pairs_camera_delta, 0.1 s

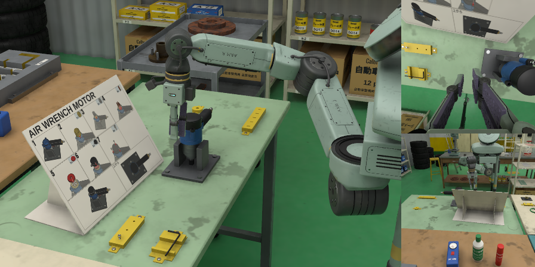R -67 -5 1625, -4 91 41, 25 -38 89, 18. Base. Camera 905, -1 -89 -45

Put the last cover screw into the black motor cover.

position x=-31 y=+38 z=-47 rotation rx=+0.1 ry=+7.2 rz=+2.5
